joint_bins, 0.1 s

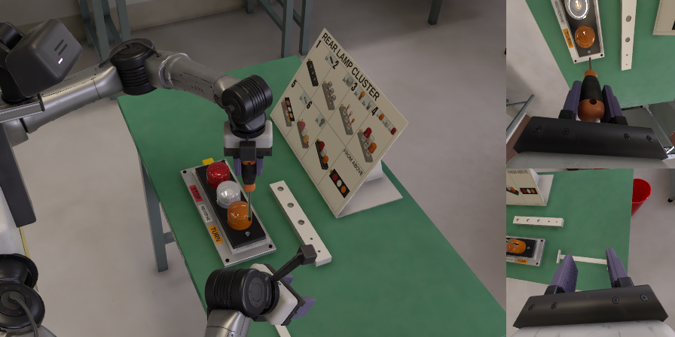R joints 61 73 -48 129 -117 70 41, 500 -328 1061, 70 16 -69, 23 -97 0, 48. L joints 96 11 -79 80 -86 101 135, 550 -20 1082, 2 -3 -100, 91 -42 3, 31. Torso joints 276. Base. Camera 171 -855 1979, 30 65 -70, 91 -41 1

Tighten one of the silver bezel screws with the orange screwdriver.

128 128 128 128 128 128 128 131 125 129 127 129 126 126 130 0 128 128 128 128
